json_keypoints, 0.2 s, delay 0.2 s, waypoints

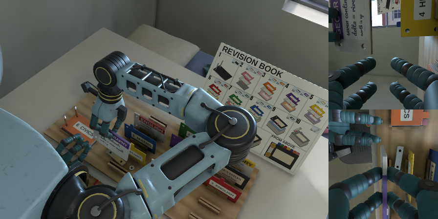R 332 -50 188, -12 6 -99, 99 -10 -12, 0, tips 19 -6 130, 19 8 131, -19 8 130, -19 -6 130. L 304 25 99, 94 -23 25, 26 3 -96, 17, tips 19 17 131, 19 -17 131, -19 -16 130, -19 17 131. Base. Camera -67 -373 897, 60 24 -77, 47 -88 9
{"right": {"points": [345.7, -57.3, 307.2, 321.8, -49.4, 189.5, 341.6, -51.3, 187.1], "thumb": [18.8, -6.0, 130.1], "index": [18.6, 8.3, 131.1], "middle": [-18.6, 8.4, 130.4], "ring": [-18.6, -6.1, 130.1]}, "left": {"points": [190.8, 52.3, 69.3, 308.5, 25.1, 81.3, 298.7, 24.1, 117.3], "thumb": [18.6, 16.7, 130.7], "index": [18.6, -16.8, 130.9], "middle": [-18.6, -16.2, 130.5], "ring": [-18.6, 16.6, 131.1]}, "base": [0.0, 0.0, 0.000]}

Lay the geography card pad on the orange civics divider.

{"right": {"points": [393.1, -29.4, 307.6, 338.2, -2.9, 203.8, 356.3, -4.8, 195.6], "thumb": [18.8, 17.2, 115.7], "index": [18.6, -27.3, 105.2], "middle": [-18.6, -24.9, 106.0], "ring": [-18.6, 25.7, 107.4]}, "left": {"points": [199.3, 80.3, 61.2, 304.0, 38.2, 106.0, 284.1, 38.4, 137.3], "index": [18.6, -16.6, 130.8], "middle": [-18.6, -16.0, 130.4], "ring": [-18.6, 17.4, 131.1]}, "base": [0.2, -0.1, -0.001]}
